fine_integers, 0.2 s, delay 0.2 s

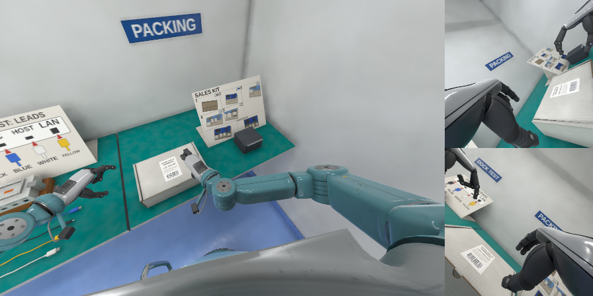R 449 48 166, 55 27 -79, 71 34 62, 60, tips 15 9 125, 21 84 126, 4 84 126. L 437 330 179, 47 -23 -85, -76 37 -53, 52, tips 15 -1 124, 15 -92 126, 7 -44 74. Base. Head -12 50. Camera 114 -15 656, 63 -13 -77, -20 -98 0
44894,4772,16636,14286,22728,7880,5968,1498,932,12460,2076,8431,12560,417,8367,12555,43706,33025,17902,-14682,23479,-6704,5194,1530,-95,12434,1532,-9180,12553,657,-4398,7391,0,0,0,-2015,8787

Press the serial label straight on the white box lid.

43203,-413,19322,14298,22730,7858,6018,1505,899,12470,2071,8403,12556,422,8382,12554,43698,33042,17888,-14686,23479,-6688,5209,1466,-49,12398,1534,-9149,12551,658,-4400,7399,5,9,1,-1990,8790
